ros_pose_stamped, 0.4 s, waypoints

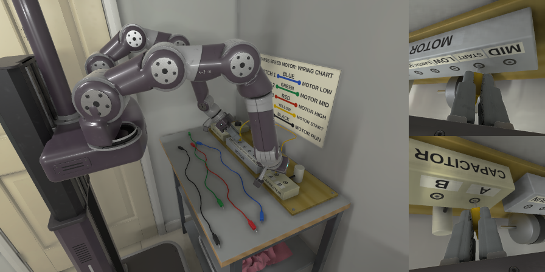R 574 -217 86, 55 37 -75, -56 83 0, 11. L 574 69 85, 54 -39 -75, 58 82 0, 11. Base. Camera 97 -730 610, 31 82 -49, 92 -39 -6
right_pose: {position: {x: 0.5738, y: -0.2171, z: 0.0861}, orientation: {x: -0.274, y: 0.894, z: 0.104, w: 0.338}}
right_gripper: {position: 0.0113}
left_pose: {position: {x: 0.5739, y: 0.0694, z: 0.0846}, orientation: {x: 0.284, y: 0.891, z: -0.109, w: 0.338}}
left_gripper: {position: 0.0113}
base: {forward: 0.0000, left: 0.0000, turn_left: 0.000}

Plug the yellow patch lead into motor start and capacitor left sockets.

right_pose: {position: {x: 0.5737, y: -0.2170, z: 0.0771}, orientation: {x: -0.274, y: 0.894, z: 0.103, w: 0.339}}
right_gripper: {position: 0.0000}
left_pose: {position: {x: 0.5739, y: 0.0692, z: 0.0759}, orientation: {x: 0.283, y: 0.890, z: -0.109, w: 0.339}}
left_gripper: {position: 0.0004}
base: {forward: 0.0000, left: -0.0001, turn_left: 0.000}
